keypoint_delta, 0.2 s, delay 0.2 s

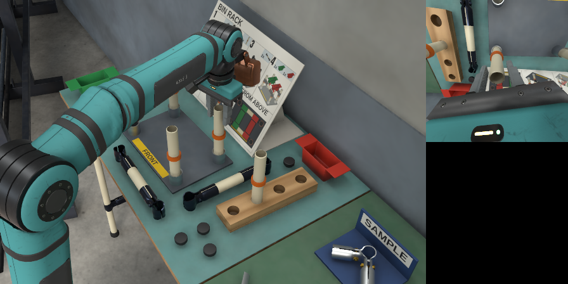R 12 825 962, -1 100 0, -76 -1 65, 41. Camera 1798, 0 69 72, 100 0 0

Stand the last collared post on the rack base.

R500482500501500499501500499
